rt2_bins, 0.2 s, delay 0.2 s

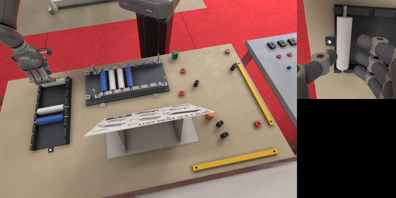R 598 -280 943, 5 4 -100, 80 60 7, 31, tips 0 -28 176, 30 26 178, 0 26 178, -30 26 178. Base. Camera 778 403 1594, -38 -22 -90, -44 90 -3

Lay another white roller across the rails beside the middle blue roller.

0 128 128 110 128 128 128 203 128 128 128 128 128 128 128 128 128 128 128 128 128 128 128
